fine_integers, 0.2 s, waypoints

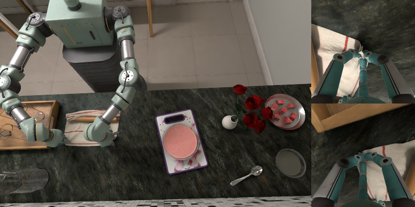R 617 -168 927, 0 0 -100, -68 73 0, 9, tips 0 -5 148, 9 7 148, -18 10 147. L 631 96 925, 0 0 -100, 73 69 0, 3, tips 0 5 147, 9 -8 147, -11 -6 144. Base. Camera 799 378 1899, -36 -2 -93, 6 100 -4
61730,-16760,92660,-11561,29188,-21,878,0,-523,14802,879,726,14788,-1784,1016,14680,63091,9608,92550,-12416,-28800,-48,341,0,462,14716,866,-787,14690,-1130,-601,14374,0,0,0

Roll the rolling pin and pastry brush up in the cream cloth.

61662,-16759,92294,-11587,29214,-1,194,0,1361,13537,-1527,-937,12931,648,-403,13214,63084,9522,92318,-12423,-28789,-33,2593,0,-2203,12832,-2288,1327,12003,1339,782,12509,15,-10,2
